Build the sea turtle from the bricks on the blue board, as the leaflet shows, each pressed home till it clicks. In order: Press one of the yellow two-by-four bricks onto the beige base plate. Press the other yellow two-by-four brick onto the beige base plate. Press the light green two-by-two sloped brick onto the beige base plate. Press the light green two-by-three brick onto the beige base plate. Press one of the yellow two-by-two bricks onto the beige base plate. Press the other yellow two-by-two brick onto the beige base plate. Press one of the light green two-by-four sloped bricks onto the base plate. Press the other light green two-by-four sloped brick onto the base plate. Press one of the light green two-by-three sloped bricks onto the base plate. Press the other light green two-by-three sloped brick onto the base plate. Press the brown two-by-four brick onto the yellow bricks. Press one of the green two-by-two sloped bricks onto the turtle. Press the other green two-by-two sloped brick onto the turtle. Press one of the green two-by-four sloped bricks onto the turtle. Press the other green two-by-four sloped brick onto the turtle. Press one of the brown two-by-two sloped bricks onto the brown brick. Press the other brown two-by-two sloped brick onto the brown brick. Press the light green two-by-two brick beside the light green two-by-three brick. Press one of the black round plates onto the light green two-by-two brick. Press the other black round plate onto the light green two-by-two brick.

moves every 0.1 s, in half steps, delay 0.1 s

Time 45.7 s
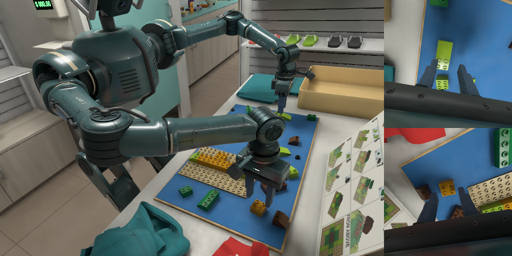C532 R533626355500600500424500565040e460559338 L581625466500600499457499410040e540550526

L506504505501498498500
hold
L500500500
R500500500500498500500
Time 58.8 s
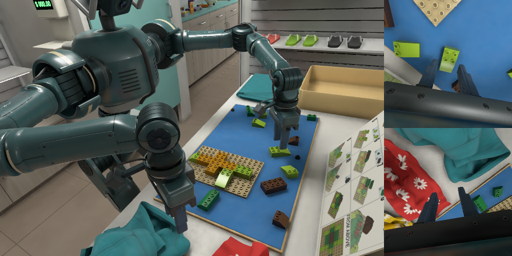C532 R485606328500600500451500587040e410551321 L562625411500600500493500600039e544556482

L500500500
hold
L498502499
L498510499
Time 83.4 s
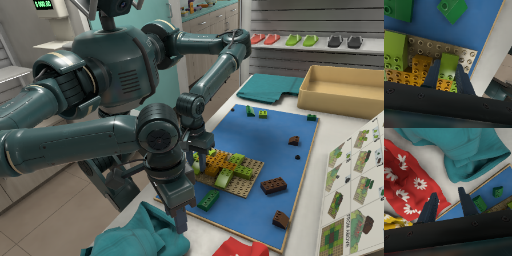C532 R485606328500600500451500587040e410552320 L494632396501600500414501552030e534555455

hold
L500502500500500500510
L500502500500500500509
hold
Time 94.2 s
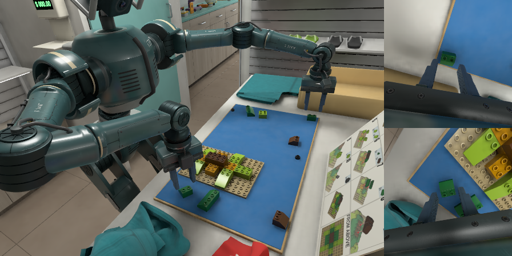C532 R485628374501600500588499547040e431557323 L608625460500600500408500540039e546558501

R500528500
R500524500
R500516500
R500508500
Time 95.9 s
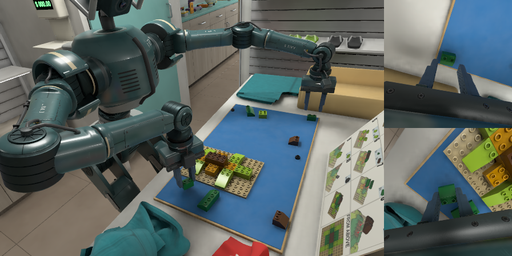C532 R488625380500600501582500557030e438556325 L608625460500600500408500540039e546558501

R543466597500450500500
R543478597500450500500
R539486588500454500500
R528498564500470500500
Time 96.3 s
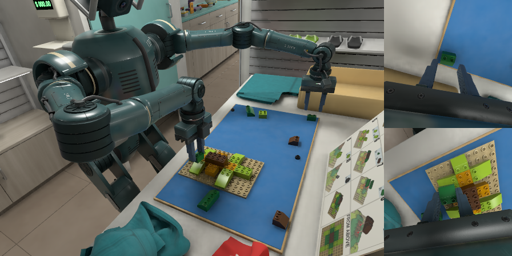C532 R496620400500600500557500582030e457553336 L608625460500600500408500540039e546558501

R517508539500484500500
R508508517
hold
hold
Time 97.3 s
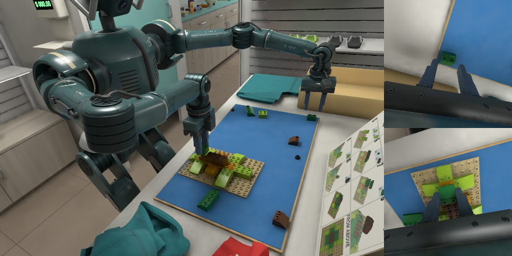C532 R499622405500600501551499586030e461555339 L608625460500600500408500540039e546558501

R501516498
R503514499
R502510501
R500506500
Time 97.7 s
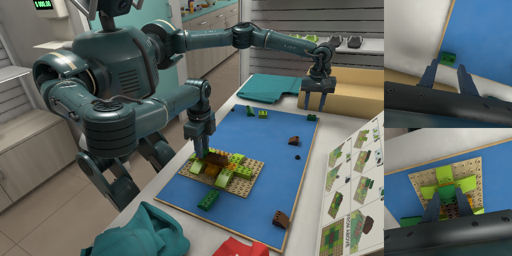C532 R499625405500600502551498586030e462557339 L608625460500600500408500540039e546558501

R500506500
R500508500 L500502500
R500512500 L502510501
R500520500 L504522502498500499500
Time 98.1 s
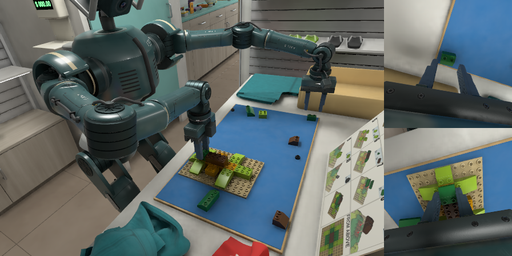C532 R499626405500600502551498586030e462557339 L608625460500600500408500540039e546558501

R500526500 L503530499
R500526500 L502534501
R500528500 L503530499
R500526500 L503522499
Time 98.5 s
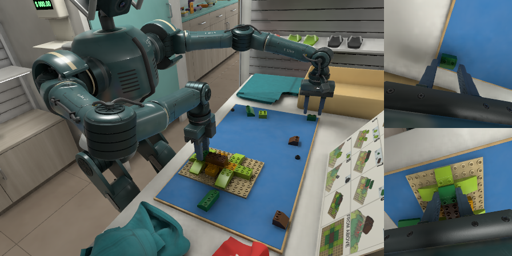C532 R499627405501600502551498586030e462558340 L608631461500600499408501540039e546561500

R500516500
R500504500
R500502500
L500500500
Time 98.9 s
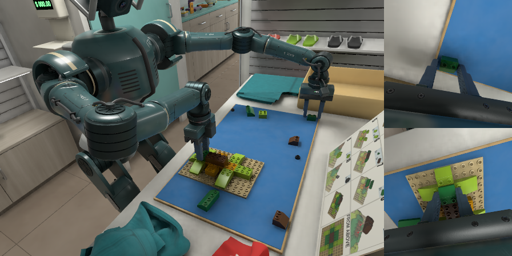C532 R499627405501600502551498586030e462558339 L608633461500600500408500540039e546562500

hold
R500502500
R500502500499500502540 L500500500500500500461
R500502500499500502540
R500502500500500500540
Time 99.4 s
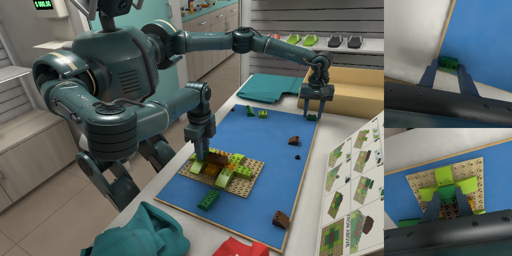C532 R499627405500600501551499586037e462558340 L608633461500600500408501540034e546562500

hold
hold
hold
hold
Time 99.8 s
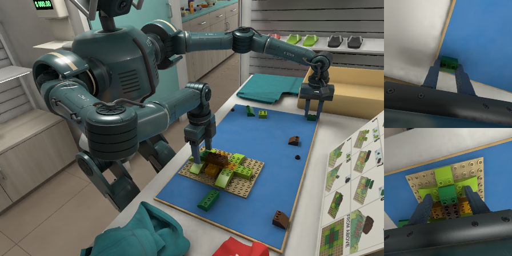C532 R499627405500600501551499586073e462558340 L608633461500600500408501540030e546562500

hold
R500496500 L500498500
R500482500 L496484498500502500500
R499464497501500498500 L489468491500508500500
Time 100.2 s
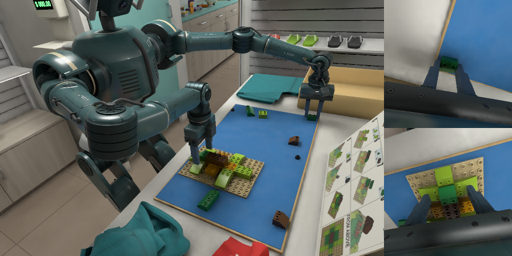C532 R499626405500600501551499586073e462557339 L608632460500600500408501540030e546561500

R496434494e485458489 L463456470500522500500
R489412482501502498500 L434458448500536500500
R471422449500504500500 L409470430502548501500
R452450412 L399484423502556501500
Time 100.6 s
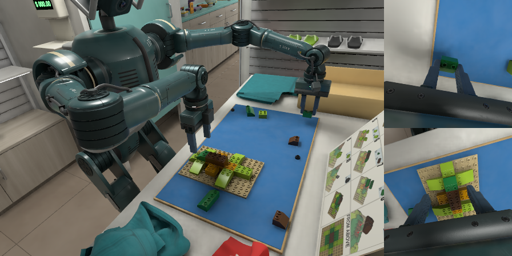C532 R496611400502600502552498585073e455548335 L596624451501600500420501560030e545555505

R442472392499504502500 L395490417502560501500
R439480388499504502500 L393492416500560500500
R441486389499504502500 L394494418500560500500e502484468
R439488388499504502500e369504468 L394494418499560502500e501486459
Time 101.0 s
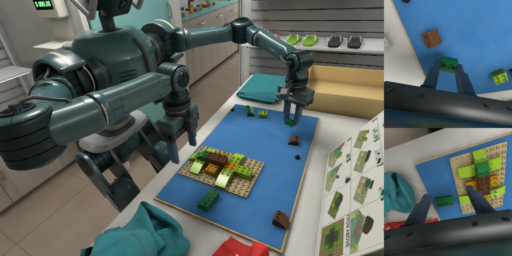C532 R484606377501600502554498584073e429549323 L574622434501600500453500588030e546553502

R441490394499504502500 L395494417501560503500
R448492403497504501500 L395492417502558501500
R464506430 L396494419500558500500
R479514460 L396494419500560500500
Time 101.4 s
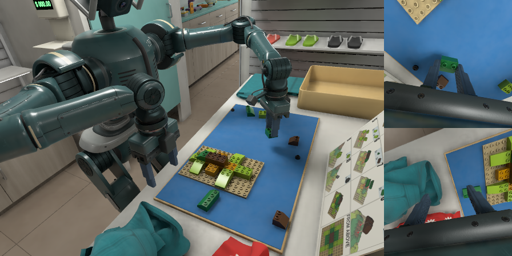C532 R473605357501600501557499582073e407551321 L552620416501600501495499600030e545551490

R491514485 L396494419499560502500
R498506495 L395492417500558500500
L400494421500554500500
L408498427500550500500
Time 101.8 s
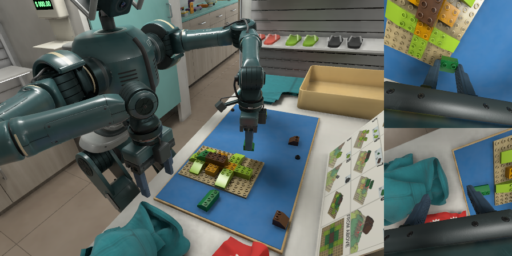C532 R472606355501600501557499582073e405552321 L530619399501600501536499593030e542551472

L434506448499534502500e477500441
L460514468500518500500
L484510486500506500500
hold
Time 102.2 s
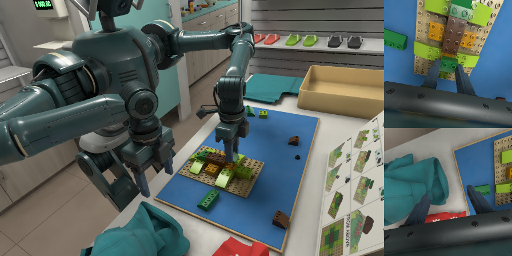C532 R472606355501600500557499582073e405552321 L520621391501600501552499585030e538552463

L500500500
hold
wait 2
L501504503501500503500
L499506502500500504500
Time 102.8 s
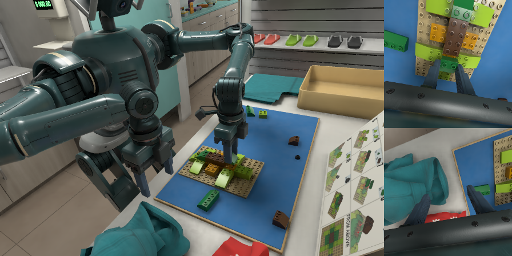C532 R472606355501600500557499582073e405552321 L520621392500600501552499586030e538552463

L499512502500500504500
L499514502
L499516502
L499514502
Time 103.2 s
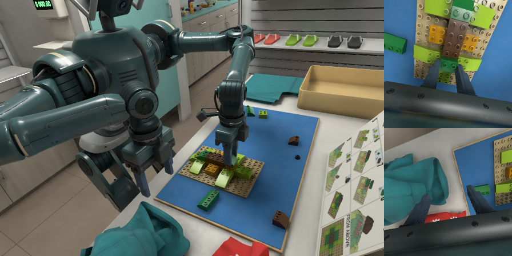C532 R472606355501600500557499582073e405552321 L520623392498600501552500586030e538554463

L500510500
L500506500
L500506500
L500508500
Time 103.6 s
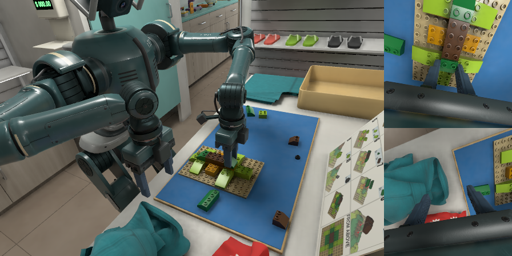C532 R472606355501600500557499582073e405552321 L520625392498600501552500586030e538555463

L500514500
L500520500
L500526500
L500526500
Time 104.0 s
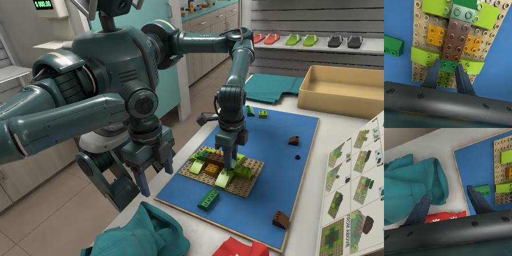C532 R472606356501600500557499582073e405552321 L520626392499600500552500586030e538556463

L500528500
L500526500
L500516500
L500506500
L500502500
hold
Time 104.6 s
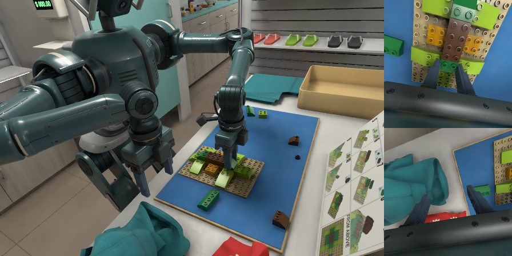C532 R472606355501600500557499582073e405552321 L520626392499600500552500586030e538556463

hold
hold
L500502500502500501540
L500502500502500501540
L500502500500500500537
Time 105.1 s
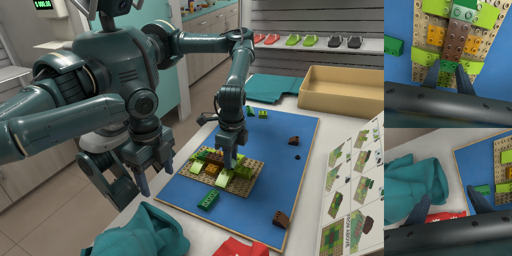C532 R472606355501600500557499582073e405552321 L520627392498600501552500586040e538556463

hold
hold
hold
hold
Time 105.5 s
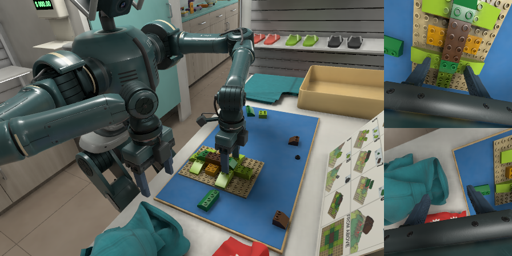C532 R472606355501600500557499582073e405552321 L520627392498600501552500586072e538556463

hold
L500496500
L500482500
R504502502 L500460500
R517508506500502500500 L502428505500496500500
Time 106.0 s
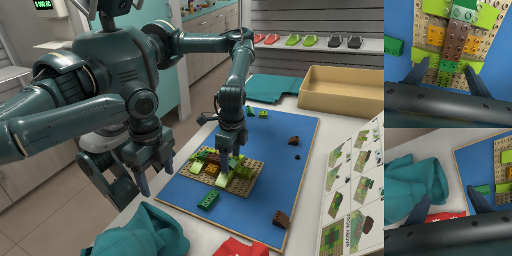C532 R472606355501600501557499582073e405552321 L520624392498600501552500586072e538554463

R538516513 L507410519500492500500
R571532524499502502500 L521434556500488500500
R600546533499504502500e618500510 L535474595500484500500
R610558538500504500500 L545504618500482500500
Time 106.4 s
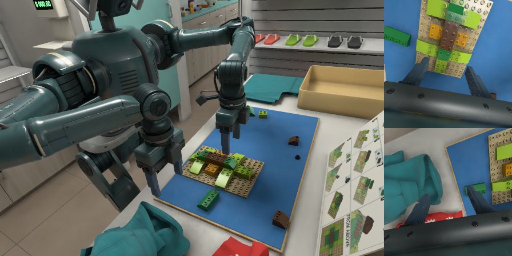C532 R483611359500600500558500582073e421552321 L522610400499600500546500589072e542547475

R602564536500504500500 L545514622500482500500e523498627
R567562522 L543520623500484500500e512502627
R533550511 L543520623502484501500
R510528502499502497500 L543520621502482501500
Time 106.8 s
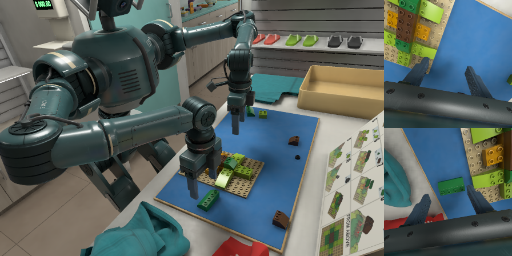C532 R500624365499600500560501580073e438556325 L532613425499600499535501594072e545547502

L543518621501482498500
L543518621501482498500
L543518621503484499500
R500500500 L543518621502484501500e450510609
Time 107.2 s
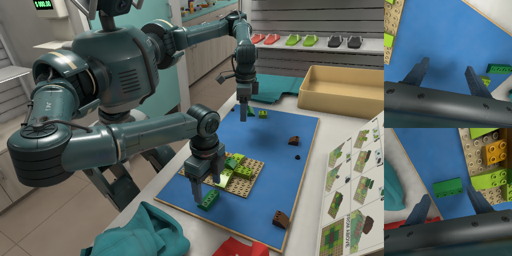C532 R501626365500600500560500580073e438557325 L541616450500600499522501598072e539551528

L543520621502484501500
L542520614501484498500
L536524603501486498500
L525530571501490498500
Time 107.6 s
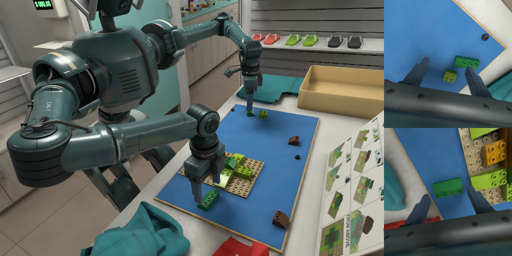C532 R501626365500600500560500580073e438557325 L550620475500600500511500599072e527555548

L514530537502494501500
L506520511
hold
hold
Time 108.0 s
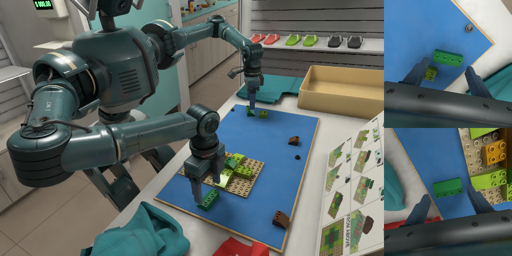C532 R501626365500600500560500580073e438557325 L552625482499600500507500600072e524556550

hold
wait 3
L501498498
hold
hold
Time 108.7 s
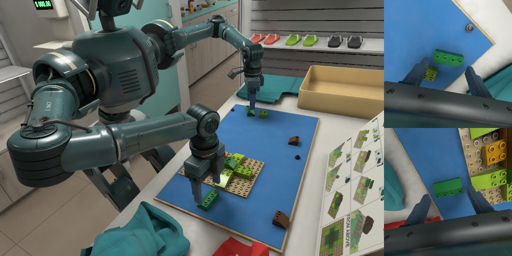C532 R501626365500600500560500580073e438557325 L552625482499600500507500600072e525556550

hold
R500510500500498500500
R498520499
R498528499501498498500
R501528498
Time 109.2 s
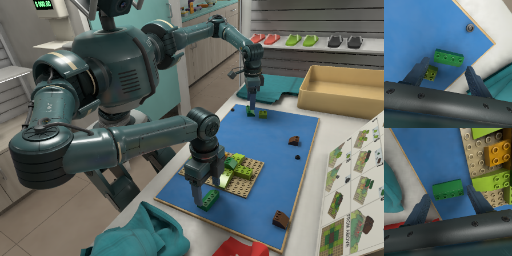C532 R501630365500600500559500580073e438559325 L552625482499600500507500600072e525556550

R500524500
R502518501
hold
hold
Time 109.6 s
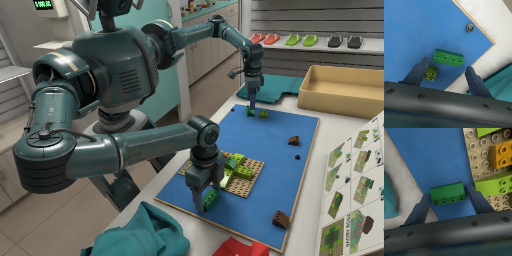C532 R501633365501600500559499581073e439560326 L552625482499600500507500600072e525556550

hold
R500500500500500500460
R500500500500500500460
R500500500500500500460
R500500500500500500490
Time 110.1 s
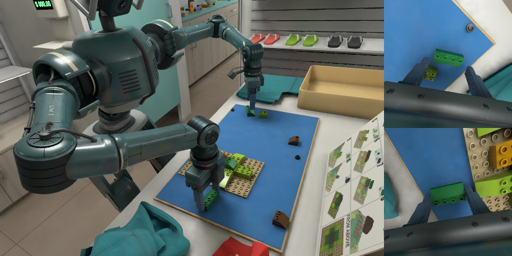C532 R501633365501600500559499581063e439560326 L552625482499600500507500600072e525556550

R500492500500500500490
R498474504500498500490
R501458512500480500500
R503452521500450500500
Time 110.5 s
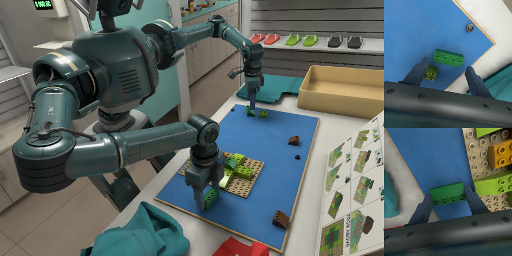C532 R501630366501600500558499582062e438558325 L552625482499600500507500600072e525556550

R505458533499426502500
R506468540500416500500
R508478545500412500500
R507486547500410500500e529490513
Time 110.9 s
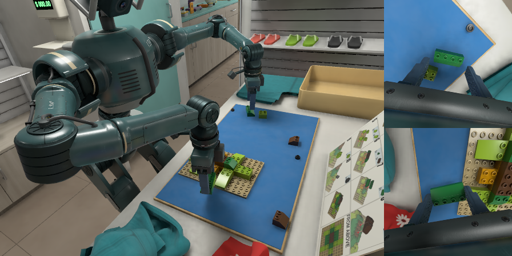C532 R502622373501600501509499600062e443556327 L552625482499600500507500600072e525556550

R508490550500410500500e536492519
R508492550502412501500e532492517
R507494547502414501500
R507494547500416500500
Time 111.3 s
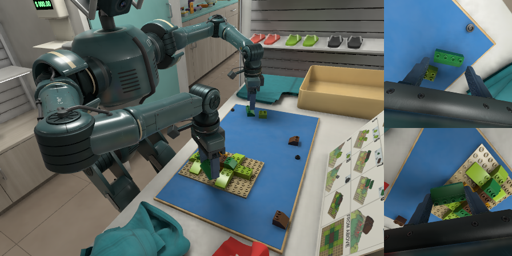C532 R504620383500600501447499585062e450554331 L552625482499600500507500600072e525556550

R507500543500430500500
R505508533500452500500
R504510520500474500500
R500506509500488500500
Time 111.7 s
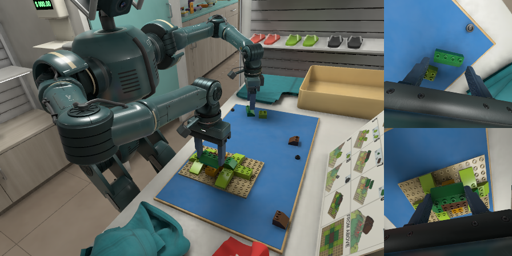C532 R505620391500600501416499554062e455555335 L552625482499600500507500600072e525556550

hold
hold
hold
hold
R502504501
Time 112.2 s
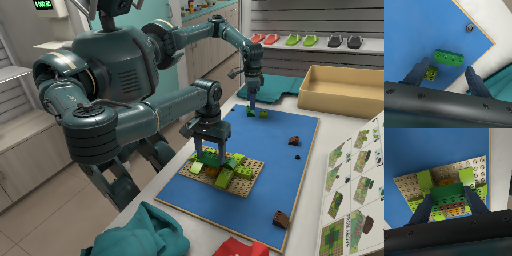C532 R505621391499600501414499551062e455555335 L552625482499600500507500600072e525556550

R504510502503500499500
R504514502
R502516501
R501516503
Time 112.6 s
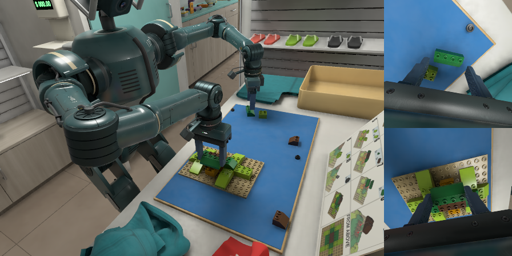C532 R505623392500600502414499551062e456557335 L552625482499600500507500600072e525556550

R501514503
R500510500
R500506500
R500506500
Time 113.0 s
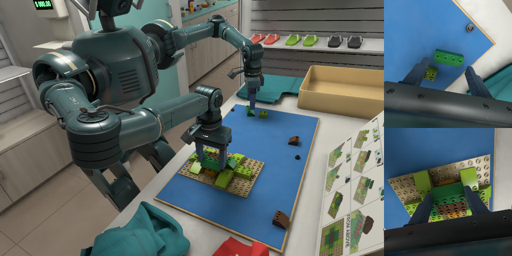C532 R505626392500600502414499551062e456558335 L552625482499600500507500600072e525556550

R500508500 L500502500
R500514500 L497510501499500497500
R500520500 L497520501
R500526500 L499528502
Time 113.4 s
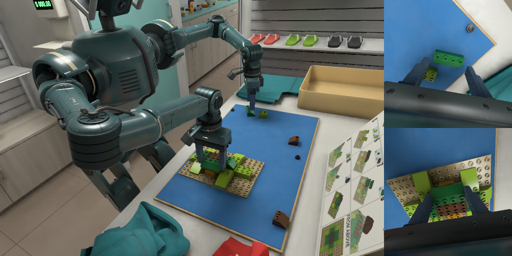C532 R505627392500600502414499551062e456559335 L552627482501600500507500600072e524557550

R500526500 L501532498
R500528500500500500500 L501528498
R500526500 L503520499
R500516500
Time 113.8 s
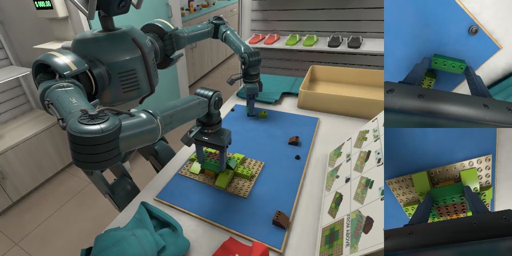C532 R505627392500600502414499551062e456559335 L552632482501600500507500600072e525558549

R500504500
R500502500
hold
hold
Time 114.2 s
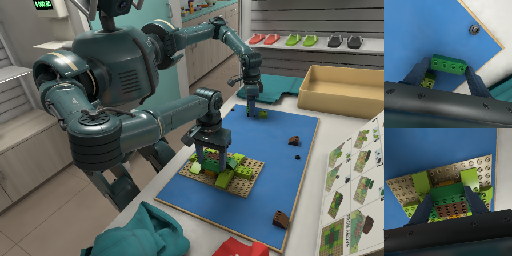C532 R505627392500600502414499551062e456559335 L552633482501600500507500600072e525558550

hold
R500502500500500500510 L500500500500500500460
R500502500500500500508 L500502500500500500460
L500502500500500500460
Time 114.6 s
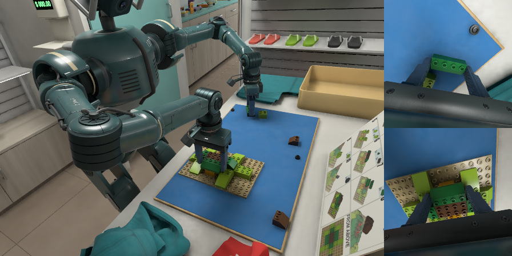C532 R505627392500600502414499551071e456559335 L552633482501600500507500600063e525558550

L500502500500500500490
R500496500 L500498500500500500490
R502480501 L497484497500498500490
R503460497500496500500 L493466486500494500500
R515440481500476500500 L479456455500482500500
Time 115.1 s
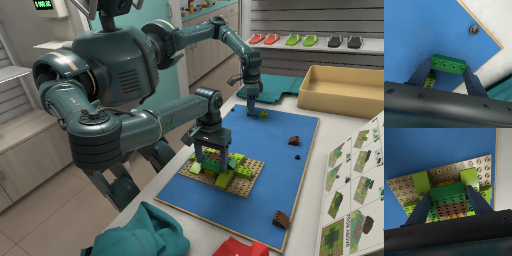C532 R505625392500600502414499551070e456557335 L552630481501600500506500600062e525557549

R532432460500452500500 L462456421500468500500e541480449
R552460434500432500500 L447468394500458500500e557476423
R570496415500418500500 L441482385499452502500e562480399
R578520406500412500500 L439490379499450502500
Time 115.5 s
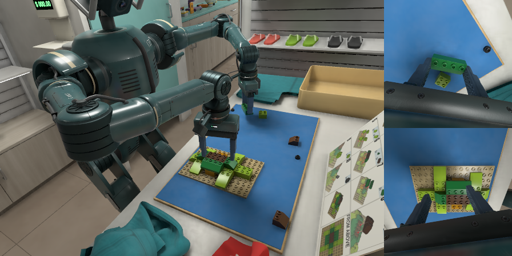C532 R514614382500600502401499516070e455554334 L543623464501600500482500598062e536553535

R579524404498412499500 L441490378499448502500
R579522404498412499500 L440490378499448502500
R578522406499412497500 L440490378497448501500
R575524409499414497500 L439490379497448501500e516490369
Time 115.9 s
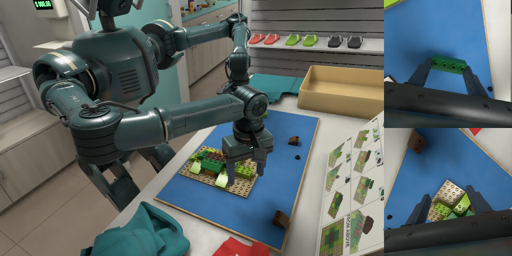C532 R530619362499600501411499455070e460558338 L531621439500600501448499585062e545552508

R570526415499422497500 L441490380497448501500e503488365
R552528440499444497500 L443492384498452499500
R531528466497468497500 L446496394500456500500
R513520486 L459504422500468500500
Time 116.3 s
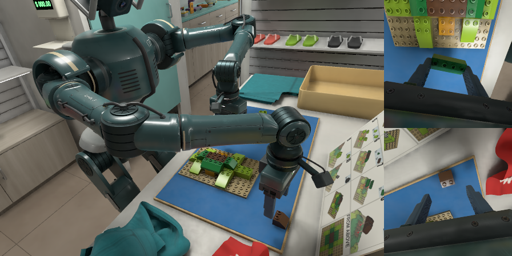C532 R543624347499600501442501419070e468562346 L518619414500600500421500562062e544550480

R504508495498496499500 L476510452497482501500
L492510479
L498504495
hold
